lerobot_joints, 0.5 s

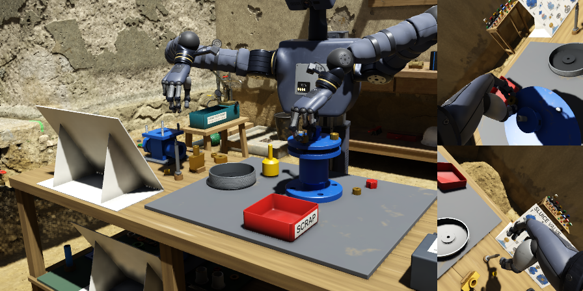R joints 113 66 -96 111 -101 72 -138, 540 -292 248, 0 0 -100, 100 9 0, 52, tips 15 13 124, 24 80 125, 6 80 125, -10 40 66, -21 39 59. L joints 126 39 -129 102 100 -37 25, 575 128 197, 0 -1 -100, -83 56 -1, 16, tips 13 -31 124, 24 -62 126, 6 -64 123, -10 -43 56, -22 -42 51. Torso joints 678. Camera 1776 532 536, -84 -47 -27, -48 88 -5
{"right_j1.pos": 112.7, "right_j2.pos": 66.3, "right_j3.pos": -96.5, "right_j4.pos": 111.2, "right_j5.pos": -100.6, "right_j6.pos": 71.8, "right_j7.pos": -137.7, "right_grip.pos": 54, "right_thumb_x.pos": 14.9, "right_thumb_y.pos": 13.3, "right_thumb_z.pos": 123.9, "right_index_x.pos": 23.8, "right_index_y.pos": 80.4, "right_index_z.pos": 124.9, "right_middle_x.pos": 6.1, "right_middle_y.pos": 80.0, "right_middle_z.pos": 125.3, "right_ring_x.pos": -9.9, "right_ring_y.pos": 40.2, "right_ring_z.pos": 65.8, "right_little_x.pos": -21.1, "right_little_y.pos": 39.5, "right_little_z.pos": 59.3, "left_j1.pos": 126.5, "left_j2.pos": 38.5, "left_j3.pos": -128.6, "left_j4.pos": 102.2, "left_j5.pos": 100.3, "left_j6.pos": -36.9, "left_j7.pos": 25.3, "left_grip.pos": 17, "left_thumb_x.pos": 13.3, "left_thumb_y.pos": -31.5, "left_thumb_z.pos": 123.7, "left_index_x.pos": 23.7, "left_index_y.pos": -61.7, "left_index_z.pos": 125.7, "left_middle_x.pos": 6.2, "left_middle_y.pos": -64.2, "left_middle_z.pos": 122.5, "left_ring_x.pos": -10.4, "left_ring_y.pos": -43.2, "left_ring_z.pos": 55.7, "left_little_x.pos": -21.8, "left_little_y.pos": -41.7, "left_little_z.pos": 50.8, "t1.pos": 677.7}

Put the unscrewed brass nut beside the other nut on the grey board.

{"right_j1.pos": 112.8, "right_j2.pos": 66.3, "right_j3.pos": -96.5, "right_j4.pos": 111.3, "right_j5.pos": -100.7, "right_j6.pos": 71.9, "right_j7.pos": -137.5, "right_grip.pos": 54, "right_thumb_x.pos": 14.9, "right_thumb_y.pos": 14.2, "right_thumb_z.pos": 123.9, "right_index_x.pos": 23.7, "right_index_y.pos": 80.6, "right_index_z.pos": 124.9, "right_middle_x.pos": 6.1, "right_middle_y.pos": 79.5, "right_middle_z.pos": 125.2, "right_ring_x.pos": -9.9, "right_ring_y.pos": 40.2, "right_ring_z.pos": 65.7, "right_little_x.pos": -20.8, "right_little_y.pos": 39.5, "right_little_z.pos": 59.3, "left_j1.pos": 126.4, "left_j2.pos": 41.2, "left_j3.pos": -125.3, "left_j4.pos": 102.2, "left_j5.pos": 101.0, "left_j6.pos": -40.8, "left_j7.pos": 22.8, "left_grip.pos": 1, "left_thumb_x.pos": 17.8, "left_thumb_y.pos": -46.9, "left_thumb_z.pos": 118.9, "left_index_x.pos": 22.1, "left_index_y.pos": -51.6, "left_index_z.pos": 122.5, "left_middle_x.pos": 6.2, "left_middle_y.pos": -64.0, "left_middle_z.pos": 122.4, "left_ring_x.pos": -10.2, "left_ring_y.pos": -42.8, "left_ring_z.pos": 55.8, "left_little_x.pos": -21.4, "left_little_y.pos": -41.6, "left_little_z.pos": 50.8, "t1.pos": 678.1}
